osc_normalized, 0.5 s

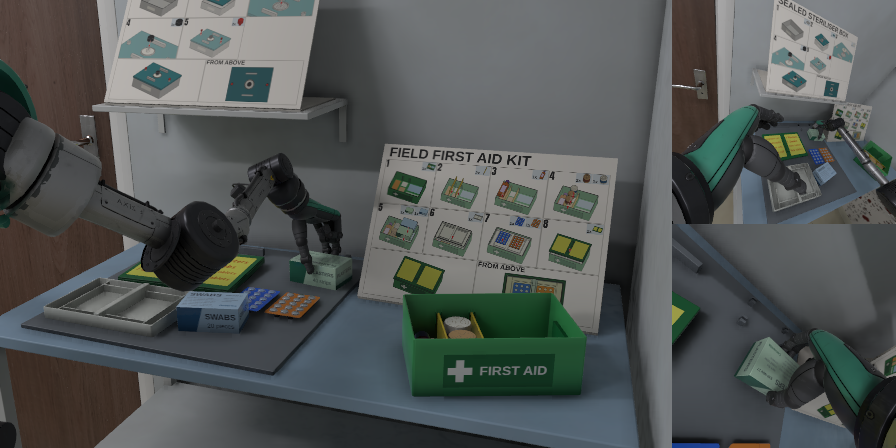R 628 -476 49, -9 -24 -97, 93 -37 0, 61, tips 15 6 125, 24 82 126, 7 82 125, -9 40 59, -21 40 54. L 439 34 386, -11 -83 -55, -98 17 -7, 96, tips 15 12 123, 21 -106 124, 4 -106 125, -13 -107 122, -28 -104 102. Base. Camera -598 -711 507, 94 16 -29, 16 -99 -1

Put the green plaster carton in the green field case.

[-0.225, -0.081, 0.344, -0.003, -0.003, 0.299, 0.03, 0.000, 0.000, 0.000, 0.000, 0.000, 0.000, 0.000, 0.000, 0.000, -0.003, 0.008, -0.014, -0.002, 0.005, -0.007, 0.000, 0.000, 0.000, 0.000, 0.000, 0.000, -1.00, 0.000, 0.000, 0.000, 0.000, 0.000, 0.000, 0.000, 0.000, 0.000, 0.000, 0.000, 0.000, 0.000, 0.000, 0.000, 0.000, 0.000, 0.000]
